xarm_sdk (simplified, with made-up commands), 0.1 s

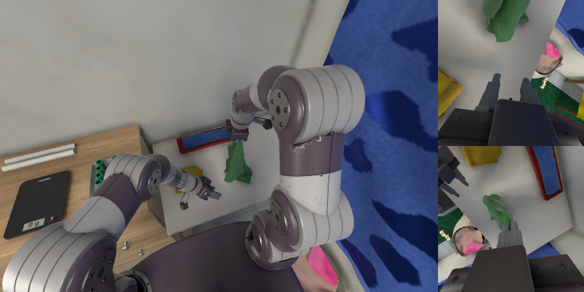R 415 -241 295, 23 -4 -97, 92 -31 23, 2. L 331 -123 70, -8 -58 -81, -91 -29 29, 39. Base. Head -20 52. Camera 12 -27 830, 58 -21 -79, -34 -94 0
right.set_servo_cartesian([414.7, -241.3, 294.5, 166.7, -2.0, 72.0])
right.set_gripper_position(17)
left.set_servo_cartesian([331.3, -122.9, 69.5, 160.3, -30.2, -62.4])
left.set_gripper_position(350)
base.move(0.0, 0.0, 0.0)
head.move(-20.0, 52.0)

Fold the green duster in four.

right.set_servo_cartesian([414.4, -241.3, 295.1, 166.7, -2.0, 72.0])
right.set_gripper_position(3)
left.set_servo_cartesian([361.1, -133.8, 89.7, 162.1, -42.6, -65.0])
base.move(0.1, 0.0, 0.0)
